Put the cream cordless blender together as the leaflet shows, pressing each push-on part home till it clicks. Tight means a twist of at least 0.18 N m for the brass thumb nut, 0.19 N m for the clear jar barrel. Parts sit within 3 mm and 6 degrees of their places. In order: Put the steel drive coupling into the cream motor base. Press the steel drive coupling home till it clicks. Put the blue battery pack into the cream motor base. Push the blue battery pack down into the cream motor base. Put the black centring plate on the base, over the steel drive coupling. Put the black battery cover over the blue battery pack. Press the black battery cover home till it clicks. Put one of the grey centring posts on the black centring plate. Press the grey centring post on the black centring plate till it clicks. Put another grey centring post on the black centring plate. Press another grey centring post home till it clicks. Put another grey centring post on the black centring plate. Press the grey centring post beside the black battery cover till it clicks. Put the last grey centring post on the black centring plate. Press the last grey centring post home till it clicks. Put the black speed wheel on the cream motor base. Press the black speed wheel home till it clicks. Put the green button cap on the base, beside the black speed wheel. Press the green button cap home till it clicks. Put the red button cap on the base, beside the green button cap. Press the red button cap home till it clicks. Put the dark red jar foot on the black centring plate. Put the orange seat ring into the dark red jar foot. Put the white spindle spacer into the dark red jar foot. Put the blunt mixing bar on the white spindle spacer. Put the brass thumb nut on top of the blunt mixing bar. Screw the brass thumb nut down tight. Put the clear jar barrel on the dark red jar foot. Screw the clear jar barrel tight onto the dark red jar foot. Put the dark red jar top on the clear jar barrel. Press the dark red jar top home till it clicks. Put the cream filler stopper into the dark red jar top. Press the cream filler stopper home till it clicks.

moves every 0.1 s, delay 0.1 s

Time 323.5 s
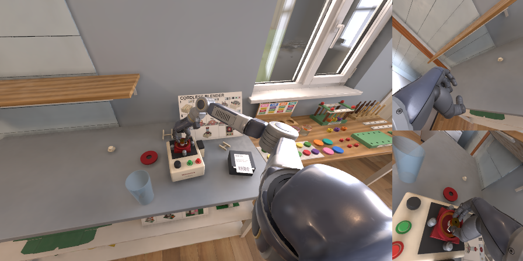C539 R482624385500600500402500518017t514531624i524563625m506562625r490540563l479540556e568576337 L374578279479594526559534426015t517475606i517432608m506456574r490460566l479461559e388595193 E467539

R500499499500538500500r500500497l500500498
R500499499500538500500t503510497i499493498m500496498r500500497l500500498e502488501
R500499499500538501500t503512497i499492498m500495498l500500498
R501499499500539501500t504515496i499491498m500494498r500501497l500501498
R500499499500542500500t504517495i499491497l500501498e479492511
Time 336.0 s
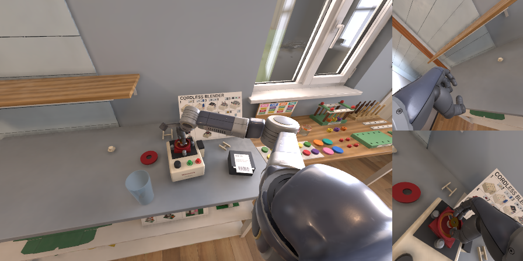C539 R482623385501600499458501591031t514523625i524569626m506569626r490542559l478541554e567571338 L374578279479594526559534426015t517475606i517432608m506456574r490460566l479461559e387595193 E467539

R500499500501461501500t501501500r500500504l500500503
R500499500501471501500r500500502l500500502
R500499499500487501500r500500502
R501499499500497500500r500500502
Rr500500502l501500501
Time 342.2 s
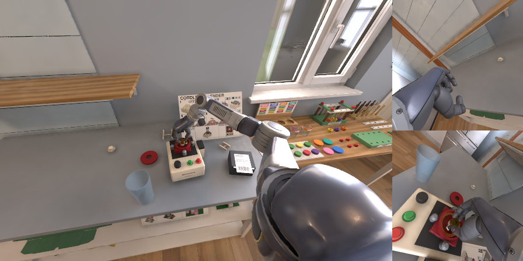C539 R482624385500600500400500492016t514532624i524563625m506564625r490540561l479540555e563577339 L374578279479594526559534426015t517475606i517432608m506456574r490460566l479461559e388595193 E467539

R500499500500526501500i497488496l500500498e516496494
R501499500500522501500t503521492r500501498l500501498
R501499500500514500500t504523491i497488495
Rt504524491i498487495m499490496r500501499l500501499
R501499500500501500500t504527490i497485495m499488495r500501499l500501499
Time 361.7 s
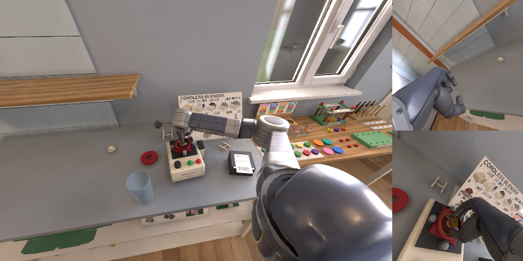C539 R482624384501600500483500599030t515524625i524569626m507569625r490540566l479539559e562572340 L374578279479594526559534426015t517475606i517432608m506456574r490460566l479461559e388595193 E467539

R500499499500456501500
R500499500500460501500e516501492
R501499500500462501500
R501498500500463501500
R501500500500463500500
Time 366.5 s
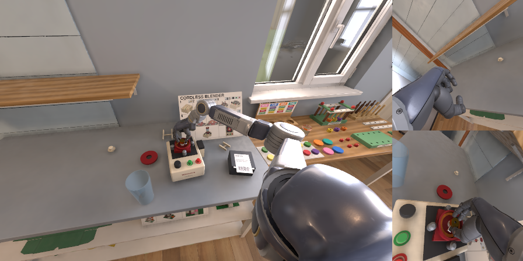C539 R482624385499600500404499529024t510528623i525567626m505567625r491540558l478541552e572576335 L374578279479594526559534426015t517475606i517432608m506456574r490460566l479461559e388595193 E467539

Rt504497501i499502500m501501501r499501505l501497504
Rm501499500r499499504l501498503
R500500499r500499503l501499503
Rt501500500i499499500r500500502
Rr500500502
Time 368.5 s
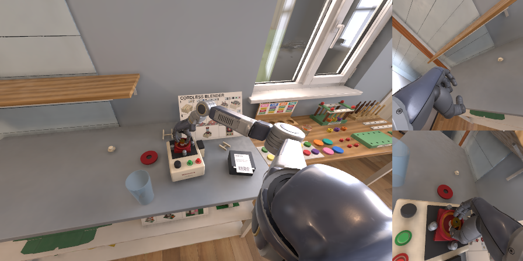C539 R482625384499600500404500529030t515524624i523569626m507569625r490540566l479539559e572576335 L374578279479594526559534426015t517475606i517432608m506456574r490460566l479461559e388595193 E467539

Ri500494500
Rt500499500i500494500m500496501
Ri500499500m500496501
Rm500498500
R501501499500500499500t502517496i499491497m499494497r500500499l500501499
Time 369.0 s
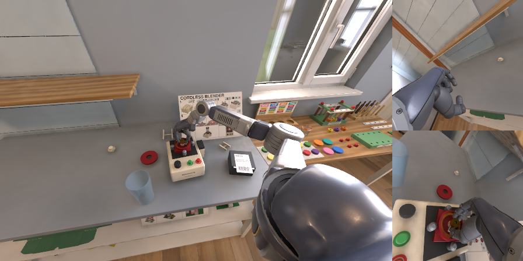C539 R482624385499600500404499529025t515524624i524564626m507564626r490540566l479539559e572576335 L374578279479594526559534426015t517475606i517432608m506456574r490460566l479461559e388595193 E467539

Rt503532489i498483494m499488494r500500497l500501498
Rt505540482i497478491m499482491l501500497
Rr500500497l501501497
Rt504536483i495478491m499481491r500500497
Rr500500497l500500498
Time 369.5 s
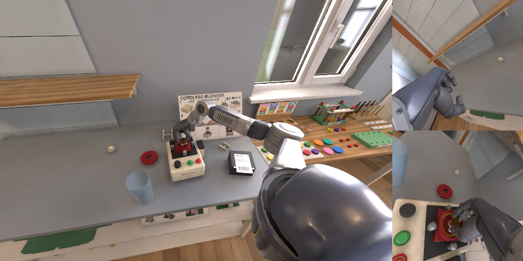C539 R482625385500600500404500529015t516532623i526561625m506563624r490540562l479540556e571576336 L374578279479594526559534426015t517475606i517432608m506456574r490460566l479461559e388595193 E467539

Rr500500497l500500498
Rr500500497l500500498
R501500500500501500500
R501500500500504500500r500501498l500501498e502495500
R501500500501508500500
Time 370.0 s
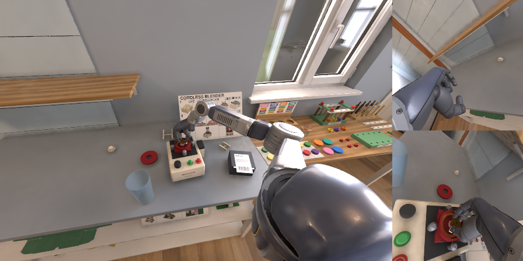C539 R482625385500600500405500531015t514531623i524560625m505562624r490540559l479540553e571576336 L374578279479594526559534426015t517475606i517432608m506456574r490460566l479461559e388595193 E467539

R501500500500511500500
R501500500500512500500t507536482r500501499l500501499
R502500500501513500500
R502500501500513500500
R502500501500509500500t510536482r499501499
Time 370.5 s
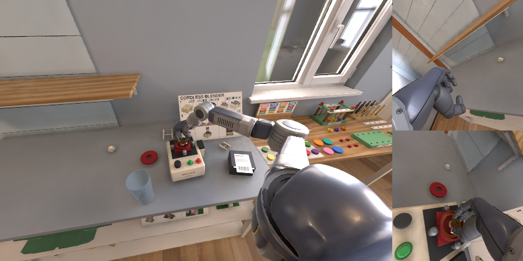C539 R482625385500600500413500550015t510531623i524559625m505563625r490541557l478542551e573573335 L374578279479594526559534426015t517475606i517432608m506456574r490460566l479461559e388595193 E467539

R502500501500506500500
R502500501500505500500t512537482r499501499e500493501
R503500501500505500500e500493501
R503500502500505500500e499497501
R503500502500506499500t514537482e498500501
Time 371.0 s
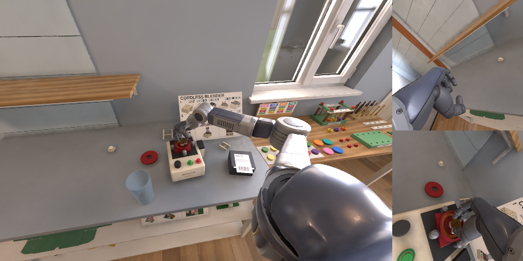C539 R482625385499600500419499559014t509531623i524559625m505563625r490542556l478542551e574570336 L374578279479594526559534426015t517475606i517432608m506456574r490460566l479461559e388595193 E467539

R503500501501509499500
R503500502501512500500
R503500502500510500500
R503500502500507499500t516537482m500480490r500501500
R503500502500506499500e498494502
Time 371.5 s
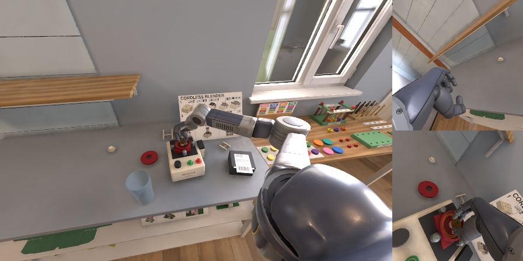C539 R481625385499600500429499570014t508532623i524558625m505563625r490542556l478542551e574570336 L374578279479594526559534426015t517475606i517432608m506456574r490460566l479461559e388595193 E467539

R504500502500505500500
R503500502500505500500t518537481i495481491
R503500502500506499500
R502500500500499500500
R502500500
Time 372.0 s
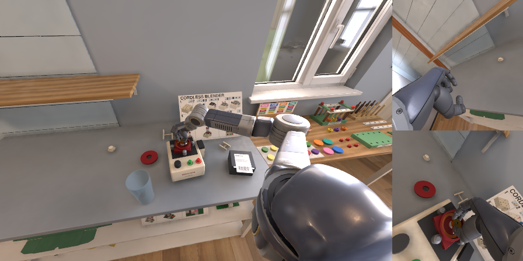C539 R481625385499600500434500575014t509531623i524558625m507564625r490543556l478542551e573568337 L374578279479594526559534426015t517475606i517432608m506456574r490460566l479461559e388594193 E467539

Rt518538480m498479489
hold
hold
Rt514530487i497485493m498484492
Rt505511497i499495498m499494498
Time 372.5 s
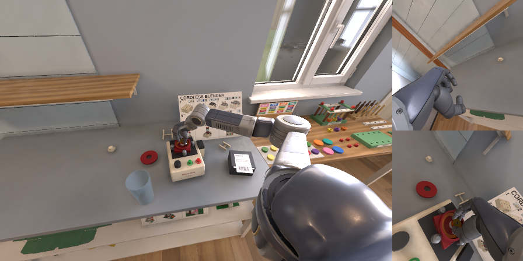C539 R481625384499600500431499573015t512531623i524558625m508564625r490543556l478542551e573569336 L374578279479594526559534426015t517475606i517432608m506456574r490460566l479461559e388594193 E467539

Rt499499500i500501500m500501500
Rt499498500i499502500m501502500
Rt500497500i499503500m501503500
Rt500496500i499504500m500504500
Rt502494500i500510500m499506500r500498503l501498502
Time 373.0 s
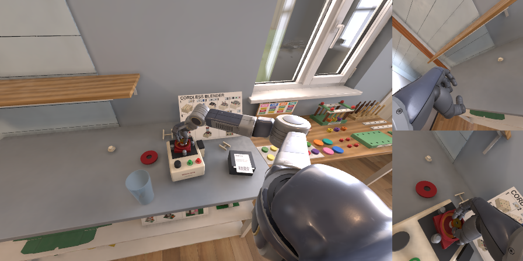C539 R481625384499600500432500573021t511528623i525561625m508567625r490543556l478542551e573568336 L374578279479594526559534426015t517475606i517432608m506456574r490460566l479461559e388594193 E467539

Rt503496501i499511501m499506501r500499503l500499503
Rt503498501i499511501m499506501r500498506l501498506
Rt502500501m499499501r500500504l500499505
Ri499505500m500496500l500500502
Rt501501500i500501500r500500502l500500502
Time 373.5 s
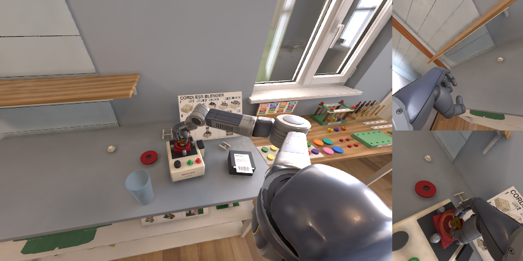C539 R482625385499600500432500573034t514524624i523573625m506573626r490541562l478539557e573568336 L374578279479594526559534426015t517475606i517432608m506456574r490460566l479461559e387594193 E467539

R500499499t501503500r500499504l501499503
Rt501509498i500495499m500497498r500499502l501499501
Rt502516497i500492499m499494498r500500498l501501498
Rt501500500i500497500m500501500r500500501l500500501
Rt501499500
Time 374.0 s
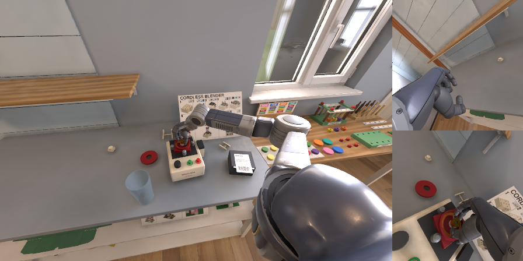C539 R482625385499600500432500573028t515526624i524572625m506566624r490541563l479540557e573568336 L374578279479594526559534426015t517475606i517432608m506456574r490460566l479461559e387594193 E467539

Rt501498500i500497500m500504501r500500502l500500502
R500498500r500500501
R501496500500498500500t500499500
R501496500500489500500
R501498500500478500500t500500499i500501500
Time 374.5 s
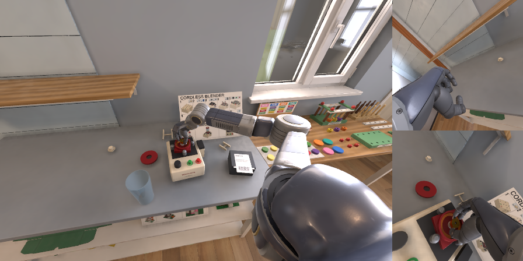C539 R481624385499600500429500571031t515523625i524569625m506570625r490540566l479539560e573568336 L374578279479594526559534426015t517475606i517432608m506456574r490460566l479461559e388594193 E467539

R501500500501470500500t500501500
R501500500501465501500
R501500499500461500500e484515505
R501500499501458500500
R500499499501456500500e467503513
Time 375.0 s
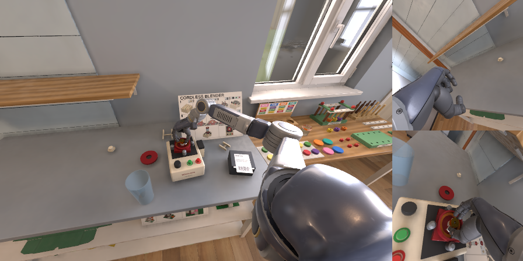C539 R482624385500600500401500515031t515524625i524570625m506570625r490540566l479539560e570575336 L374578279479594526559534426015t517475606i517432608m506456574r490460566l479461559e387594193 E467539

R500500499501455500500
R500499499501460500500
R501500499500467500500
R501500499500479500500
R501500499501492500500
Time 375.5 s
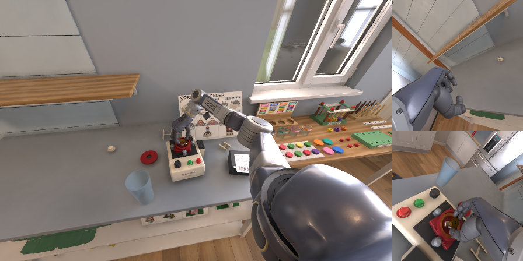C539 R482624385499600499416499446031t515524625i524570625m506570625r490540566l479539560e550574342 L374578279479594526559534426015t517475606i517432608m506456574r490460566l479461559e388594193 E467539

R502501499
hold
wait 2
Rt500501500i500499500
R501500499t500505500i500495500m500495500
hold
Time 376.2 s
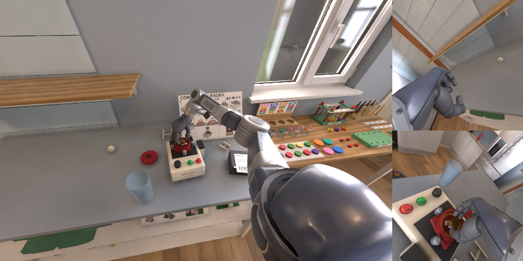C539 R482624385499600500418499443031t515524625i524570625m506570625r490540566l479539560e548574343 L374578279479594526559534426015t517475606i517432608m506456574r490460566l479461559e388594193 E467539

Rt500505500i500495500m500495500
R501500499t500505500i500495500m500495500
Rt499500500i500495500m500495500
Rt500501500i500499500m501500500
Rt501516495i499493497m500495497r500500498l500500499
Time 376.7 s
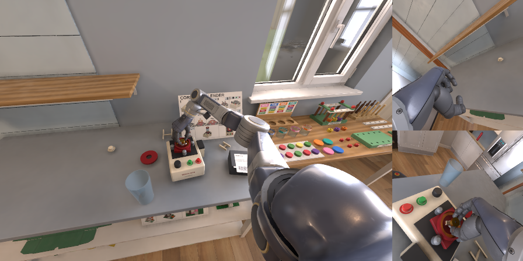C539 R482624385499600500418499443020t515529625i524564626m506563626r490540566l479539560e548574343 L374578279479594526559534426015t517475606i517432608m506456574r490460566l479461559e387594193 E467539

Rt503531488i498486495m499488494r500500497l500500497
Rt505540481i497481492m499483491l501500497
Rt505537482m499483492r500500497
Rt507537482i496481492m499482491r500500497l501501498
Rl501501498
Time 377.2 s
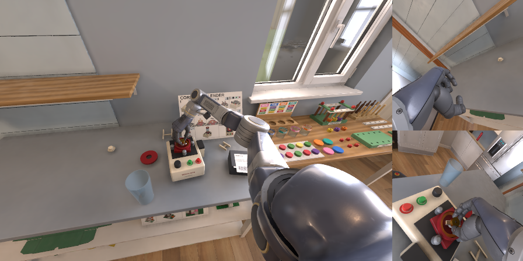C539 R482624385499600500418499443016t513532624i525563625m507563625r490540563l479539557e547574342 L374578279479594526559534426015t517475606i517432608m506456574r490460566l479461559e387594193 E467539

Rr500500497l500500498
R501499498500504500500i497480492l500500498e504498500
R501499498500508500500e509498500
R501499498500511500500t510536482r500501497l500501498
R501499498500512500500
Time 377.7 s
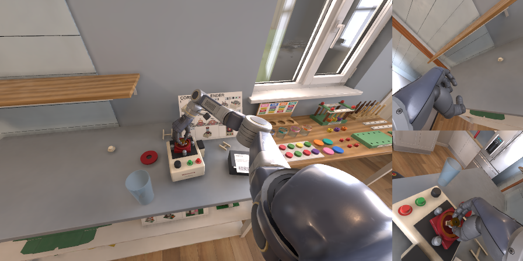C539 R482625385499600500415499448015t512532624i525562625m507563625r490540559l479540554e550574342 L374578279479594526559534426015t517475606i517432608m506456574r490460566l479461559e388594193 E467539

R501499499500510500500
R500499499500507500500t513537482i495482493m497480491r500501499l500501499
R500499499500506500500
R500499500501505500500t516537482r500501499l500501499
R500500499500500500500
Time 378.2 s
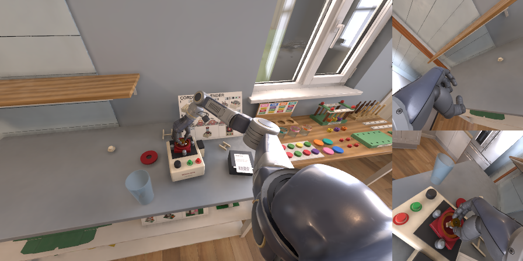C539 R482625385499600499408498461016t508532623i524561625m506564625r490542557l478542552e555575341 L374578279479594526559534426015t517475606i517432608m506456574r490460566l479461559e387594193 E467539

Rt518537481m500479489r499501499
hold
Rt518538481
hold
Rt517536482
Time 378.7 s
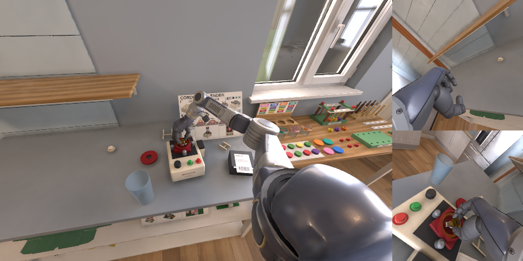C539 R482625385498600499408498461016t510532624i524562625m508563625r490543556l478542551e555575341 L374578279479594526559534426015t517475606i517432608m506456574r490460566l479461559e388594193 E467539

Rt509518494i498491497m498490496
Rt499500500i499500500m499500500
Rt500499500i500502500m500502500
Rt500498500i500503500m501503500
Rt501497500i500504500m501504500
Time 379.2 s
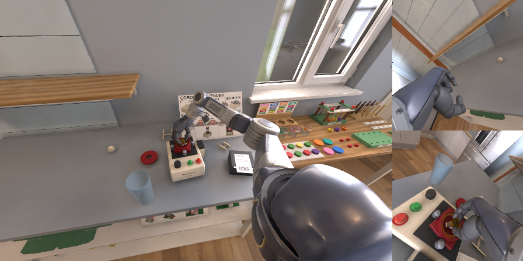C539 R482625385499600499408498461019t509529624i523563625m508564625r490543556l478542551e555575341 L374578279479594526559534426015t517475606i517432608m506456574r490460566l479461559e388594193 E467539

R501499499t503492500i500507500m500507500r500499502l500499502
Rt505493500i500505500m499505500r500499504l500499503
Rt505496500m498502500r501497505l501498505
Rt503500500i500501500r500499506l501499503
Rr500500504l501498504
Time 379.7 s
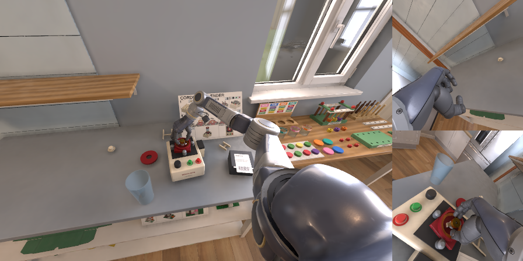C539 R482625385499600499408499461034t513522624i524570625m507571625r490541560l478541554e556576341 L374578279479594526559534426015t517475606i517432608m506456574r490460566l479461559e388594193 E467539

Rr500501503
Rr500500502l501499503
Rr500500502l500500502
hold
Rr500500501
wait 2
Rt500504500i500495500m500495500
R501499500
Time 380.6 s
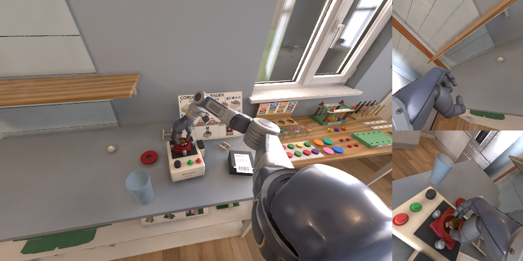C539 R482625385499600499408499461033t515523624i524570625m506571625r490540566l478539559e556575341 L374578279479594526559534426015t517475606i517432608m506456574r490460566l479461559e388594193 E467539

Rt500504500i500495500m500495500
Rt500503500i500495500m500495500
Rt500503500i500495500m500495500
Rt500503500i500497500m500501500
R501500499500504500500t500501501i500500499m500501500
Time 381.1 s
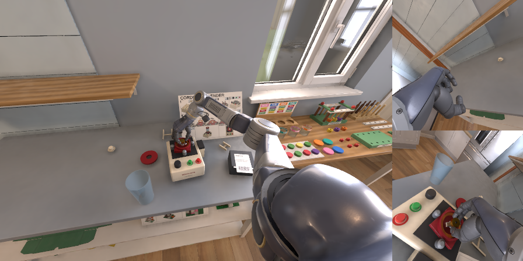C539 R482624385499600499408498461021t515528624i524563626m507564626r490540566l478539559e555575341 L374578279479594526559534426015t517475606i517432608m506456574r490460566l479461559e388594193 E467539

R501500499500508500500t501514496i499492497m499492496r500500499l501500499
R501499499500510500500t503528490i498485495m499484494r500500497l501500497
R501499499500511500500t503528489i497485495m499483493
R501499500500513500500t505530487i497485495m499481492r500500497l501500497
R501499501500513500500t506533484i497484494m498479490r500500497l501501498
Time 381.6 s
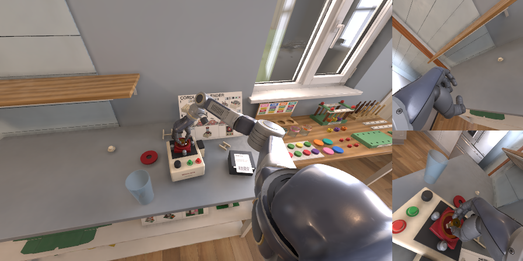C539 R482625385499600499403498475017t513531624i524560625m507565626r490540563l479539557e560577340 L374578279479594526559534426015t517475606i517432608m506456574r490460566l479461559e387594193 E467539

R500499501500513500500t508537482i497482493m498477489l501501498e510498497
R500499502501513500500i497483493m498476488r500500497l500500498
R501499503501510500500t511537482i497485494l500500498
R501499502500507500500i497485493r500501497l500500498
R501499502500505499500
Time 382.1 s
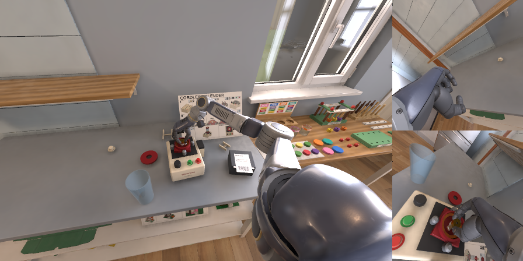C539 R482624385498600499400498496015t510531623i523558625m511564626r490540560l479540554e565577338 L374578279479594526559534426015t517475606i517432608m506456574r490460566l479461559e387594193 E467539

R501499502501504499500t513537481r500501498l500501498
R501499502501505500500
R501499502501506500500t515537481m494477487r499501498
R501499502501508500500
R501499504501512500500
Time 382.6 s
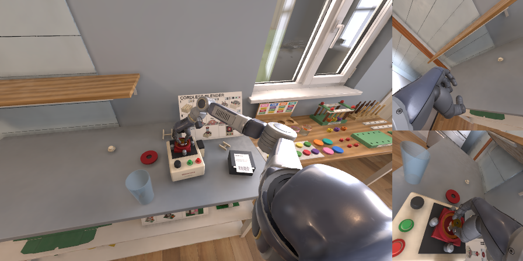C539 R482624384499600499400499504015t510531623i523558624m510564626r490542557l479541551e567577337 L374578279479594526559534426015t517475606i517432608m506456574r490460566l479461559e387594193 E467539

R501499506501514500500t516537481i499489496m498477488r500501499l500501500e507494498
R501500500500496500500e498499501
Rt519538481i500492497r500501500e494503502
Ri499493497m500474486
Ri499498499
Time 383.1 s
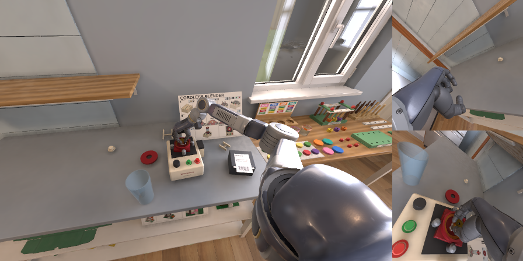C539 R481625383498600498400498507011t509532623i522550622m504566626r490543556l478542551e568577337 L374578279479594526559534426015t517475606i517432608m506456574r490460566l479461559e387594193 E467539

Ri500501500m500473485
Rt511523491m497482492
Rt502504499i500499500m499497499
Rt500499500i500501500m501501500
Rt500498500i500503501m500502500
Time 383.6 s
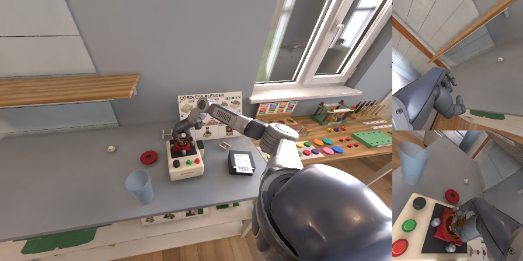C539 R482625383498600498400498507010t510533623i522549621m506567626r490543556l478542551e568577337 L374578279479594526559534426015t517475606i517432608m506456574r490460566l479461559e387594193 E467539

R500500500t500497500i501505501m500503500
Rt501494500i501512503m500505500r500499501l500499501
Rt503489500i502524504m500508499r500500503l500500503
Rt504492501i503529505m500504499r500499504l500499504
Ri502533505m500501499r500497504l501497504
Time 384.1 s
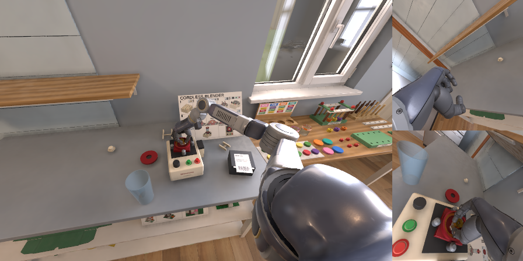C539 R482625383499600498400499508022t511525623i522552620m506573626r490542557l478541552e568577337 L374578279479594526559534426015t517475606i517432608m506456574r490460566l479461559e387594193 E467539

Rt502499501i500513502r500498506l501498505
R500499499i499498500m500499500
R501498500i500492500
R501496502i500494500r500500502l500500502
R501494503
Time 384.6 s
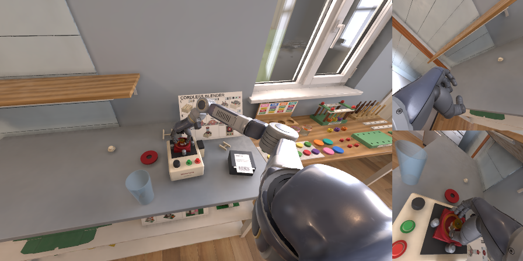C539 R482625384499600498400499508040t514520624i524576625m506574625r490540565l479539558e568577337 L374578279479594526559534426015t517475606i517432608m506456574r490460566l479461559e388594193 E467539

R500490502
R500486501
R501486500
R501492499
hold
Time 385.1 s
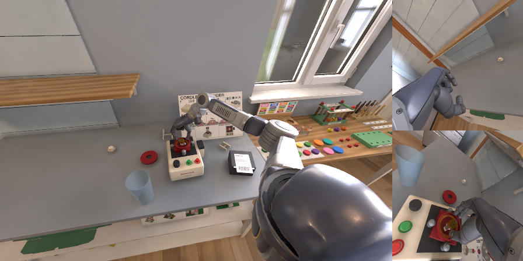C539 R482619385499600498400499508038t514520624i524574626m506574625r490540566l478539560e567575337 L374578279479594526559534426015t517475606i517432608m506456574r490460566l479461559e388594193 E467539

hold
R503488497500503501500
R507475495501507502500e514488496
R515468490501515505500e530486487
R522466485501522507500
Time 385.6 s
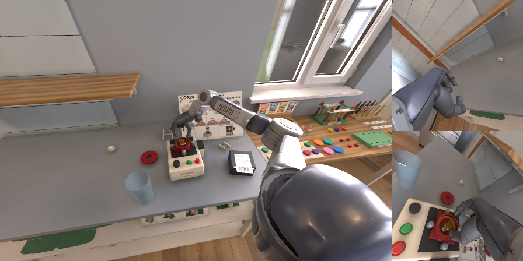C539 R483613384497600499401497513038t514520624i524574626m506574625r490540566l478539560e571572336 L374578279479594526559534426015t517475606i517432608m506456574r490460566l479461559e388594193 E467539

R524468484502524508500
R522471484503525507500
R520473485504525507500
R518473485504525507500e528478474
R518472483505525507500e522475475
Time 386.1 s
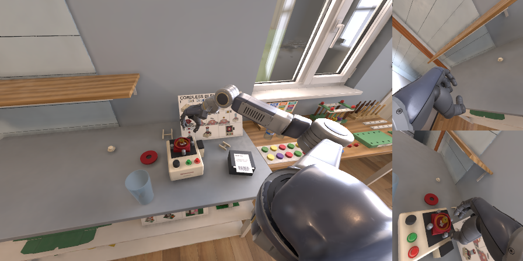C539 R494596377484598509418482555038t515520624i524574626m506574625r490540566l478539560e592564323 L374577279479594526559534426015t517475606i517432608m506456574r490460566l479461559e387594193 E467539

R519472483505524506500e519477476
R519474484504521505500
R516476487504518503500
R512482490503513502500
R509487493502508501500
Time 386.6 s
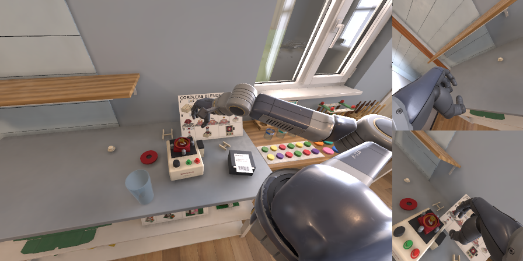C539 R504581370482595526450469581038t515520624i524574626m506574625r490540566l478539560e601553311 L374577279479594526559534426015t517475606i517432608m506456574r490460566l479461559e387594193 E467539

R505493496
R502498498500501500500
hold
hold
hold
Lt501502504i500496506m500500504
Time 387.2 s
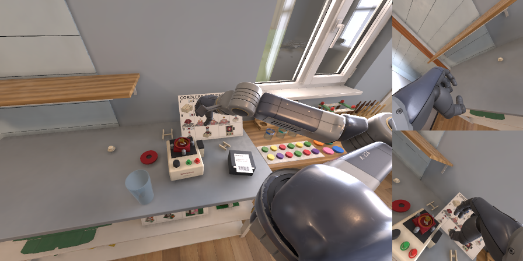C539 R507578368483594529456467584038t515520624i524574626m506574625r490540566l478539560e602551309 L374577279479594526559534426015t517475606i517432608m506456574r490460566l479461559e387594193 E467539

Lt501512514i500484515m499495523
Lt502526517i502472516m498475542
Lt500533512i503472510m498451543
Lt499525504i506480502m500444527
Lt497512499i505491499m503461509
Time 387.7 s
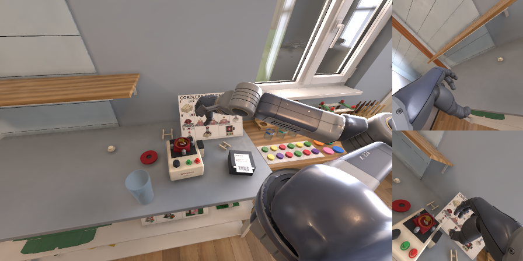C539 R507578369483594529456467584038t515520624i524574626m506574625r490540566l478539560e602551309 L374577279479594526559534426078t518504625i519400625m504423622r490460566l479461559e387594193 E467539

Lt497504499m502481501
hold
R501499499 L502500500
L510504505499501500500
L520508511499502499500
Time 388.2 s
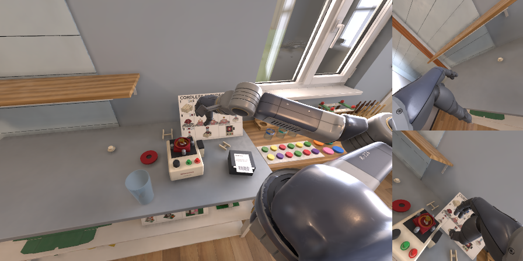C539 R507578369483594529456467584038t515520624i524574626m506574625r490540566l478539560e602551309 L375578280479594526559533426096t515512623i523395625m506394626r490460566l479461559e387594193 E467539

L530512517498503498500
L537516522496504497500e494497524
L539517525496505497500e495495528
L539517524496505497500e496496531
L540517524495506497500
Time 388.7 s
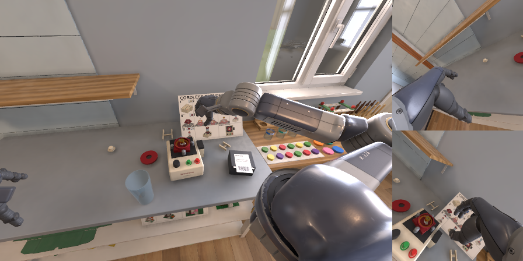C539 R507578369483594529456467584038t515520624i524574626m506574625r490540566l478539560e602551309 L393586292485596522554526420096t515512623i523395625m506394626r490460566l479461559e385594204 E467539

L539517524495507497500
L539517524495506497500
L539518524495506497500e505496537
L539517524495506497500e507496536
L539517524495507497500e511497537
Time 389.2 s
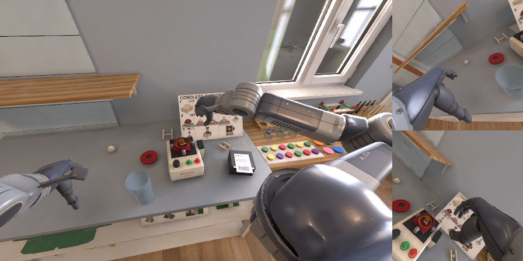C539 R507578368483594529456467584038t515520624i524574626m506574625r490540566l478539560e602551309 L415596306493599513545515412096t515512623i523395625m506394626r490460566l479461559e385592225 E467539

L539517524495507497500e513498536
L539517524495506497500e515499535
L539518524495505498500e517500534
L538518523496504498500e519500532
L532517519497504498500
